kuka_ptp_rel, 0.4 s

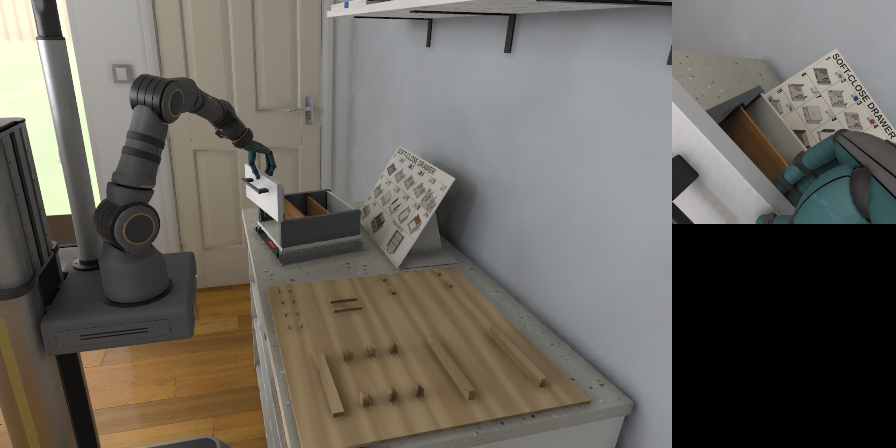R joints -34 18 30 95 -49 52 70, 377 382 234, 4 -3 -100, 97 26 3, 11, tips 12 27 104, 18 50 105, 4 50 105. Torso joints 495. Base. Camera 250 -988 627, 23 90 -37, 97 -24 2

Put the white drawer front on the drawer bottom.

PTP_REL {A1 -0.36, A2 0.73, A3 -0.48, A4 0.86, A5 -1.16, A6 -1.08, A7 1.42}
GRIP(0.0)
